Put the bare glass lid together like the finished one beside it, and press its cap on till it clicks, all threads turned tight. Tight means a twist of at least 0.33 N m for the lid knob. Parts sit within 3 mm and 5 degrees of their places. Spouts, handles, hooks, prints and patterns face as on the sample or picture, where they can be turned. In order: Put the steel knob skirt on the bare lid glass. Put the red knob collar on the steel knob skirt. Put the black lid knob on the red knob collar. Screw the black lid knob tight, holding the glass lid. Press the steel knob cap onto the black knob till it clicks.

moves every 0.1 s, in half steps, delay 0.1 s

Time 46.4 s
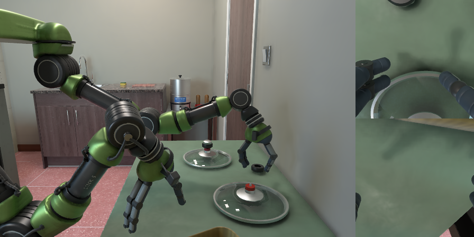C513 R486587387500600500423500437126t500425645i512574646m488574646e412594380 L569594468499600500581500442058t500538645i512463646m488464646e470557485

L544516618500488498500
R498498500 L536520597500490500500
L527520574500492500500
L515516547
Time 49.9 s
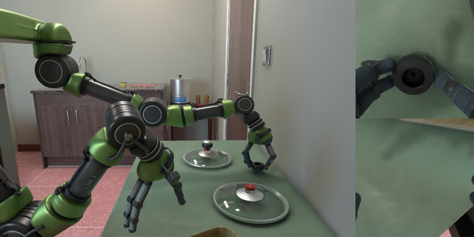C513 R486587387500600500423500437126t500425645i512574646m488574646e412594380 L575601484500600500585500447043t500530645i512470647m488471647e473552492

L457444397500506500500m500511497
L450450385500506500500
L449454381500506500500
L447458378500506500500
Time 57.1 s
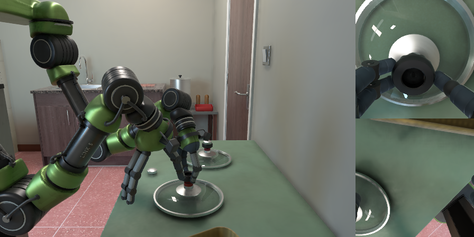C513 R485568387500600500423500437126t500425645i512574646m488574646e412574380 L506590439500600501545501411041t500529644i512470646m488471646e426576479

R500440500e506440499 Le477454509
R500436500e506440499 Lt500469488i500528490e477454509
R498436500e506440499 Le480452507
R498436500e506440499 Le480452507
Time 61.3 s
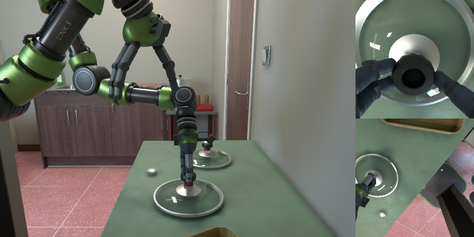C513 R480519389500600500423500437126t500425645i512574646m488574646e399521382 L506590439501600501485501401041t500529644i512471646m488471646e428516480

R439622522500502502500 L498502500500648502500
R439626522 L496502499500648502500
R437626522 L496502499499648504500
R439628522500500500500 L496502501501646504500
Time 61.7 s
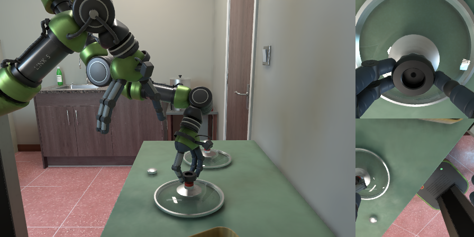C513 R472538392499600500422500437126t500425645i512574646m488574646e380525383 L506590439502600500420502441041t500529644i512471646m488471646e442507474

R443630523 L496502501501646502500
R452632528500498500500 L494502501503648503500
R467632533 L493502502503648503500
R484634539 L493502502503648503500
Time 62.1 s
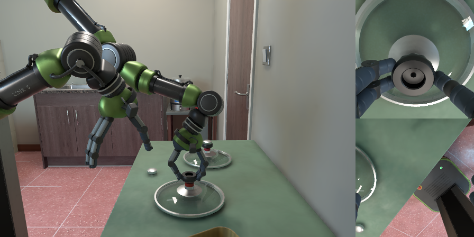C513 R463559396499600500422499437126t500425645i512574646m488574646e366526383 L506590439502600500401502514041t500529644i512471646m488471646e450498466

R501632546 L493502502503648503500
R517630549 L495502503503648503500
R529622552 L495502503504648501500
R537612550 L495502503502648500500
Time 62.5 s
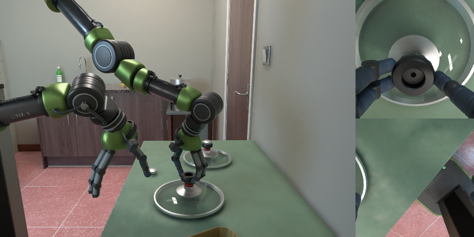C513 R464580403499600500423499437126t500425645i512574646m488574646e365526383 L506590439501600499440501580041t500529644i512471646m488471646e444501462

R542598547 L495502503502648500500
R541586543500498498500 L497504505504648499500
R535572535 L497502505504648499500
R526558527 L497502505504648499500
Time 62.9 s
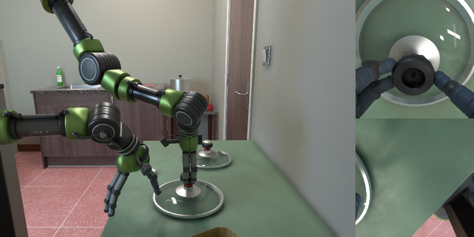C513 R470595410499600500423499436126t500425645i512574646m488574646e374526385 L506590438500600499514501599041t500529644i512470646m488471646e431512466

R515544516 L497502503502650499500
R504532507 L499504504502650499500
R500520502 L499504504500648498500
L500504502501646496500
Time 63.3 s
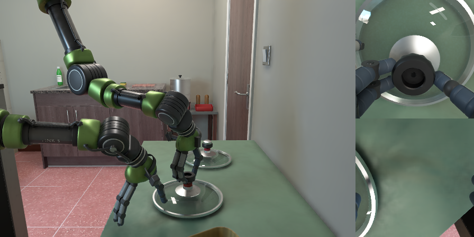C513 R473602413500600500423500436126t500425645i512574646m488574646e377525385 L506590439499600500580501559041t500529645i512471646m488472646e419519474

L498504501501642496500
L500504502499636496500
L502502500499604496500
L502502500499564496500
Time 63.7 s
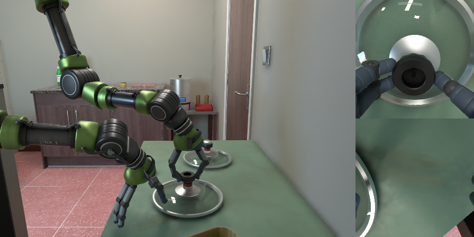C513 R473603413501600502423502436126t500424645i512574646m488574646e377525385 L506590439499600501599501489041t500529645i512471646m488472646e412522480

L502502500499530498500
Rt500502501
hold
Rt500503501
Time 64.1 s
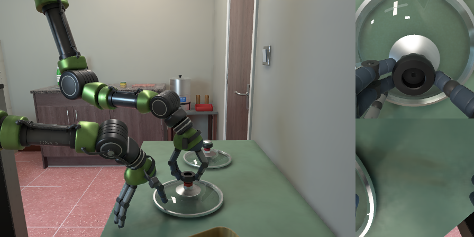C513 R473603413501600502423502436126t500423645i512574646m488574646e377525385 L506590439500600501595500469041t500529645i512471646m488472646e412522481

Rt500504502 Lt500472490i500525491m500523493
R498502500 L498502501t500487497i500512497m500511498
R500496500 L495500503500498500500t500501500i500500501m500499500
R500494500t500505502 L495498503t500501500i500498500m500498500
L495498503500496500500t500502500i500497500m500497500
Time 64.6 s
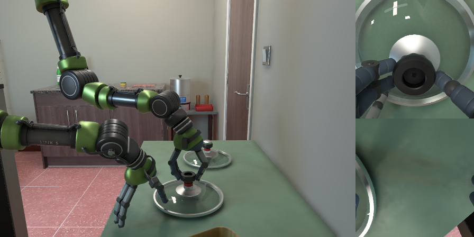C513 R473603413501600501423502436126t500424645i512574646m488574646e377525385 L506590439500600500595500470044t500532645i512470646m488471646e411522481

L498500501500486500500t500502500i500496500m500496500
L498498501500472498500t500507500i500492500m500492500
L498498501500440500500t500508500i500494500
Rt500501501 L498498500500408500500
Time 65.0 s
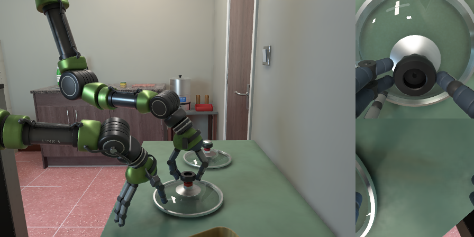C513 R473602413500600500423500436126t500427646i512574646m488574646e377525385 L505590439500600500598500478055t500536645i512464646m488465646e411522481

L500498500500380500500t500502500i500498500
Rt500499500 L502498499500364498500
L502498499501358496500
Rt500499499 L502498499501354496500
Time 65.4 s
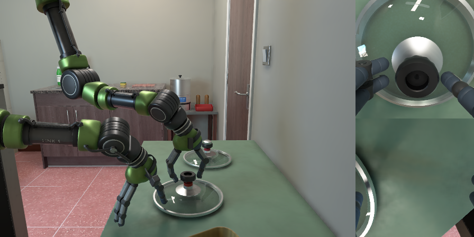C513 R473602413500600500423500436126t500427647i512574646m488574646e377525385 L505590439499600500592501538061t500540645i512462646m488462646e417520475

Rt500499499 L502496500503354497500
Rt500499499 L500496500502354499500
Rt500498499 L500496500502354499500
L500496502502354500500
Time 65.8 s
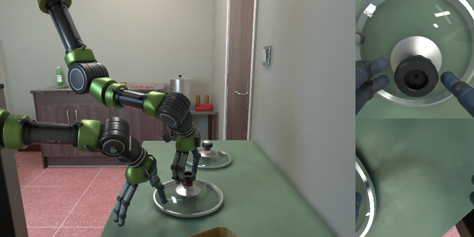C513 R473602413500600500423500436126t500426646i512574646m488574646e377525385 L505590439500600499538500592061t500540645i512461646m488462646e429513467

L500496502502354500500
L499496504500354500500
L497496503500354500500
L497496505500354500500
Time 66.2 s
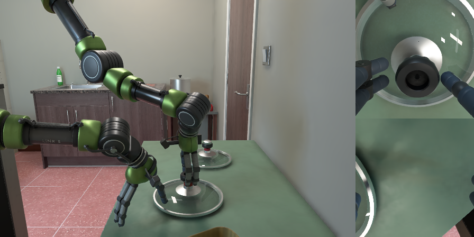C513 R473602413499600500423500436126t500425645i512574646m488574646e377525385 L506590439501600500462501592061t500540645i512461646m488462646e443503462

L497496503500354502500
L497496503500354502500
L497496503500354502500
L497496503500354502500
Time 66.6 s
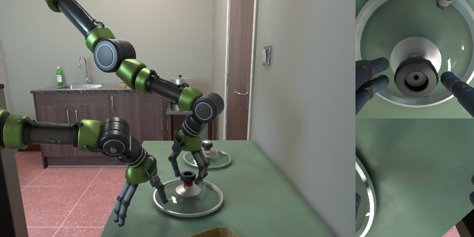C513 R473602413499600500423500436126t500425645i512574646m488574646e377525385 L506590439501600500408501538061t500540645i512461646m488462646e450498465

L495498503500354502500
L495498503498354501500
Rt500499500 L495498503498352501500
L496498501498352500500
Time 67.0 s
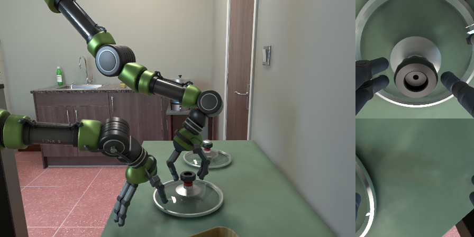C513 R473602413499600500423500436126t500425645i512574646m488574646e377525385 L506590439501600501408501462061t500540645i512461646m488462646e443506473

L496496501498354500500
L494498501498354500500
L494498501498354500500
L494498499498354500500
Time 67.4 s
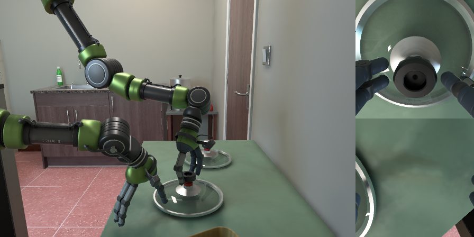C513 R473602413499600500423500436126t500424646i512574646m488574646e377525385 L506590439501600501462502407061t500540645i512461646m488462646e429516480

L496498499498354500500
L496498499499354498500
L497498497497358497500
Rt500500499 L499496498497364495500
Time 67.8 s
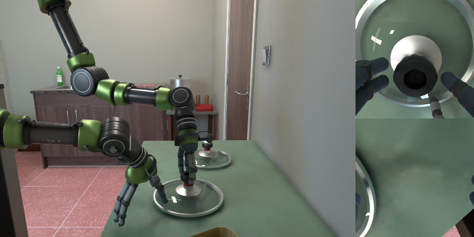C513 R473602413499600500423500436126t500424646i512574646m488574646e377525385 L506590440499600502539502408061t500540645i512461646m488462646e417521482

L499496496497384495500
L501496496497420495500
hold
Rt500500501
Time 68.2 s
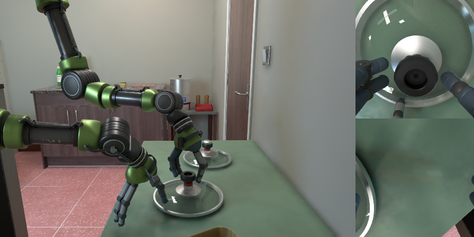C513 R473602413499600500423500436126t500425645i512574646m488574646e377525385 L506590439500600501584500445061t500540645i512461646m488462646e412522482

hold
hold
hold
L498498501t500495500i500505500m500505500
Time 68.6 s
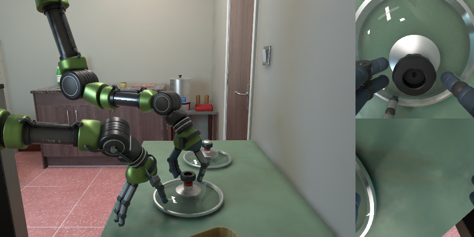C513 R473602413500600500423500436126t500425646i512574646m488574646e377525385 L506590439501600500586499449061t500540645i512461646m488462646e411522482

L497498503500502500500
Lt500495500i500505500
L499500504500504500500t500496500i500505500m500504500
Rt500501499 Lt500496500i500505500m500504500
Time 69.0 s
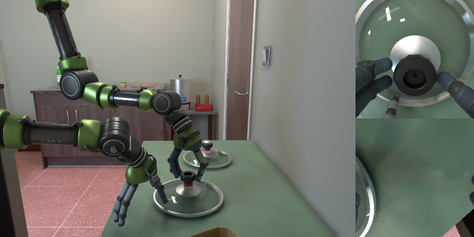C513 R473602413500600500423500436126t500425646i512574646m488574646e377525385 L506590440501600500585499448051t500534645i512467646m488467646e411523482

L498500501500504500500t500496500i500505500m500504500
L498498500500514500500t500501500i500505500m500504500
L498498500500528500500i500501500m500504500
R498500500t500499500 L498498500501562502500t500494499i500504499
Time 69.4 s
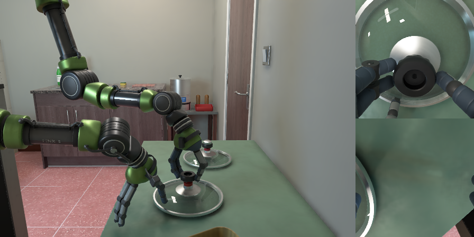C513 R473602413499600500423500436126t500426645i512574646m488574646e377525385 L506590440501600500582500443046t500534645i512471646m488471646e411522482

R496504499 L498498500501592502500t500480495i500512497m500511498
R496506499 L498498500500620500500t500469489i500522493m500519494
R496508499t500500501 L500498498498636500500t500468487i500525491m500524492
R496508499 L500498498498644500500t500469488i500527491m500525492
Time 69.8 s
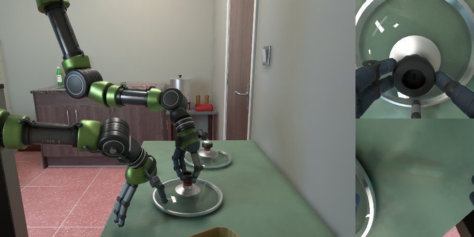C513 R473603413500600500423500436126t500424645i512574646m488574646e377525385 L505590440500600502540502408041t500529644i512471646m488471646e417521482

Rt500501501 L501498496498648500500
L501498496498648501500
Rt500502501 L501498496498648501500
Rt500503501 L501498496498648501500
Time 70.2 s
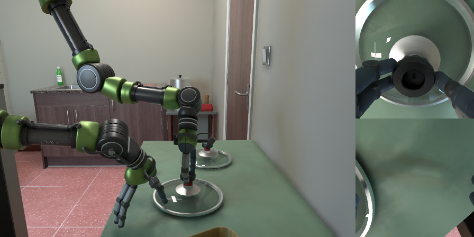C513 R473603413501600501423501436126t500423645i512574646m488574646e377525385 L506590440501600502463502407041t500529644i512471646m488471646e431515479

L499498498500648502500
L497498497500648502500
Rt500504501 L497498497501648502500
L497498497501646502500
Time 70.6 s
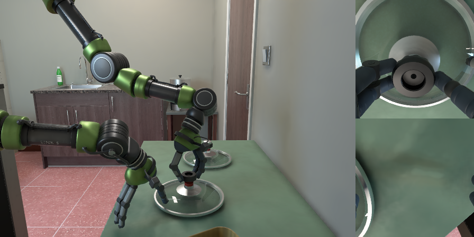C513 R473603413501600501423501436126t500423645i512574646m488574646e377525385 L506590439502600500408502461041t500529644i512471646m488471646e444505473

Rt500504502 L497500497501648502500
Rt500504502 L496500499503648503500
L494500499503648503500
Rt500504502 L494500501504648501500
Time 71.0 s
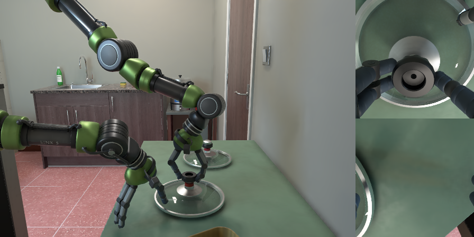C513 R473603412501600501423502436126t500424645i512574646m488574646e377525385 L506590439501600499407501537041t500529644i512471646m488471646e451496464

Rt500504502 L494500501504648501500
L496500501504650501500
L496500501504650501500
L496500501504650499500
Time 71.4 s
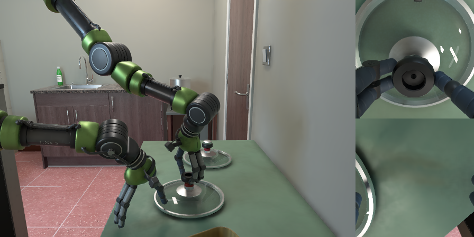C513 R473603412501600501423502436126t500426646i512574646m488574646e376526385 L506590439500600499461501592041t500529644i512472646m488471646e442503462

L496500501502650499500
L496500501502650499500
Rt500501500 L495500503503650497500
L495500503503650497500
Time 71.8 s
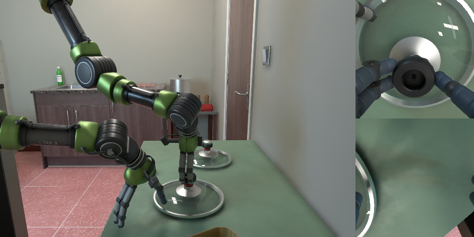C513 R473603412502600502423502436126t500427646i512574646m488574646e376526385 L506591439499600499538502592041t500529644i512472646m488472646e428513467

L495500503503650497500
Rt500499500 L498500501503648497500
L498500501501648496500
L498500500499644496500
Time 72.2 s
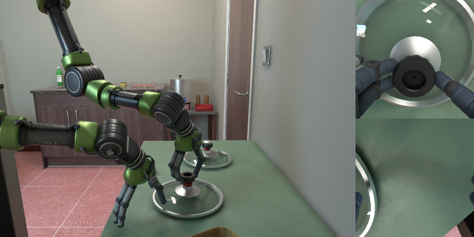C513 R473603412502600502423502436126t500427646i512574646m488574646e376526385 L505591439498600500593502538041t500530644i512472646m488472646e417520475

Rt500498499 L500500500499638496500
L500500500498612493500
L502500500498574493500
Rt500498499
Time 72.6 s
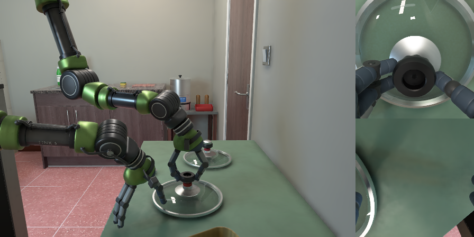C513 R473603412501600502423502436126t500426646i512574646m488574646e376526385 L505591439499600501597501475041t500530644i512472646m488472646e412522480

Rt500498499
hold
hold
hold
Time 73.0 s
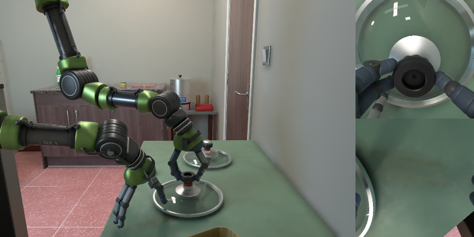C513 R473603412501600501423502436126t500425645i512574646m488574646e376526385 L506591439500600501595500469041t500530644i512472646m488472646e412522481

R500500502 L498498501499498498500t500484496i500514497m500513497
R501494502 L495496503t500499500i500501500m500501500
L495496503500496498500t500501500i500499500m500499500
R501494502 L498496501500494498500t500502500i500497500m500497500
L500496500500482498500t500502500i500496500m500496500
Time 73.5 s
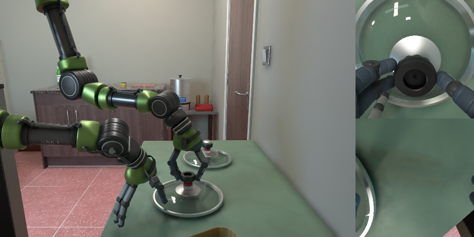C513 R473602413500600500423500436126t500424645i512574646m488574646e377525385 L505590439500600501595500470046t500533645i512470646m488470646e411522481

L498496500498464500500t500507500i500491500m500491500
L498498500500430500500t500508500
Rt500501500 L498498500500400500500t500505500
L500498500500374498500t500501501
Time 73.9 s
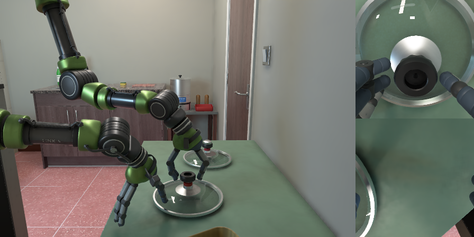C513 R473602413500600500423500436126t500424645i512574646m488574646e377525385 L505590440499600500600501499061t500540645i512462646m488462646e412522479

L500498500500362498500t500500501
L502498499501356496500
L502496499501354496500
L502496500501352496500
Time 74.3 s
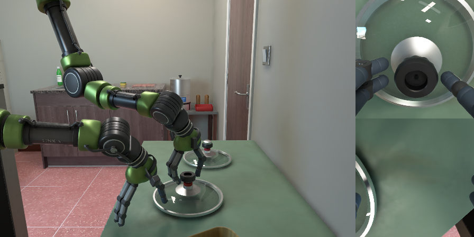C513 R473602413499600500423500436126t500425645i512574646m488574646e377525385 L505591439499600500574501567062t500540646i512462646m488461646e420518472

L500496500502354499500
L500496502502354500500
L500496502502354500500
L500496502502354500500
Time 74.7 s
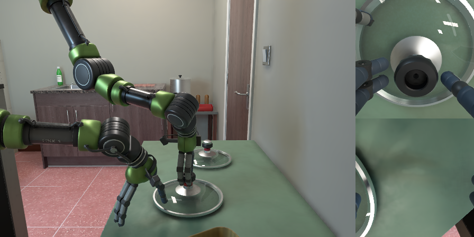C513 R473602413499600500423500436126t500425645i512574646m488574646e377525385 L506590439500600499504501600062t500540646i512462646m488461646e433510465

L497496503502354500500
L497496503500354500500
L497496503500354500500
L497496503500354500500
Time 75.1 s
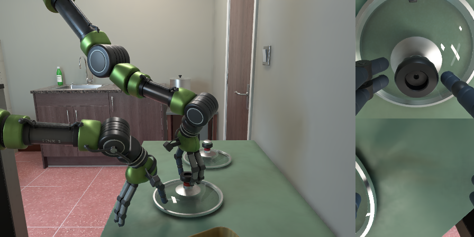C513 R473602413499600500423500436126t500425645i512574646m488574646e377525385 L506591439501600500432501574062t500540646i512462646m488461646e446500462

L497496503500354502500
L497496505500354502500
L497496505500354502500
L495498503498354501500
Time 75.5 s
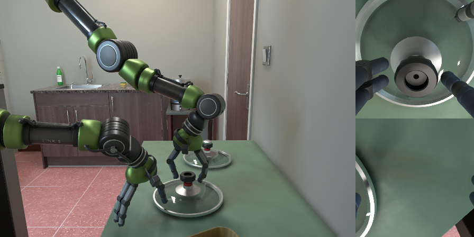C513 R473602413499600500423500436126t500425645i512574646m488574646e377525385 L506590439501600501400501504062t500540646i512462646m488461646e449500468

L496498501498354500500
L496498501498354500500
L496496501498354500500
L496496501498354501500
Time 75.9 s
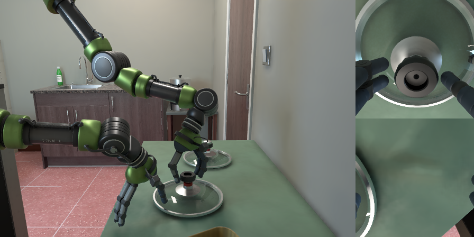C513 R473602413499600500423500436126t500425645i512574646m488574646e377525385 L506590440501600501426502432062t500540646i512462646m488461646e439509476

L494498501498352501500
L494498501496352499500
L494498499498354500500
L496498499499354498500
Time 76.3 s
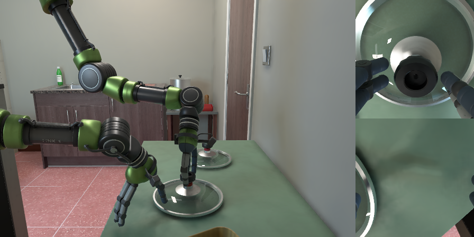C513 R473602413499600500423500436126t500425645i512574646m488574646e377525385 L506590440500600501497501400062t500540646i512462646m488461646e425518481

L496498499499356498500
L497498497499360498500
L499496498497366495500
L499496496497394495500
